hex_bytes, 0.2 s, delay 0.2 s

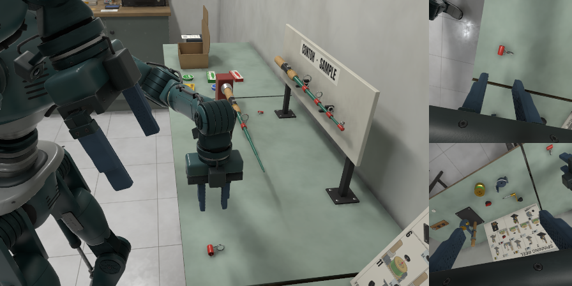R -91 237 373, 38 92 -5, 11 0 99, 110. L 6 517 601, 0 100 0, 99 0 17, 37. Base. Camera 1505, 1 52 85, 100 -2 0

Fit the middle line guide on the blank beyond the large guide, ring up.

83680188280080080000080180188D800800800AB0800800800
